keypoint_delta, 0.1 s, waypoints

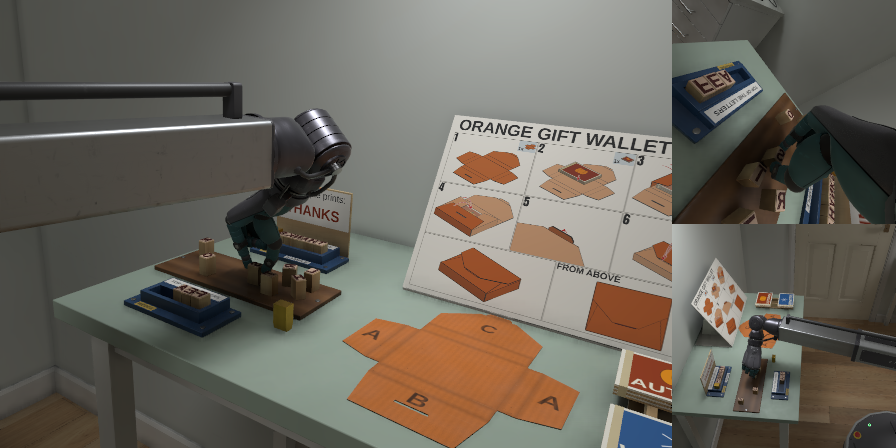R -104 303 765, 9 98 18, -88 0 47, 3, tips 15 30 122, 16 61 122, 6 36 86, -9 31 78, -18 32 69. Base. Camera 343, 2 29 96, 100 -6 0

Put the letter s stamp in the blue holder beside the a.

R500498500496500502504500498t505537479i507463482m500499497r500499497l501499496 B500500500
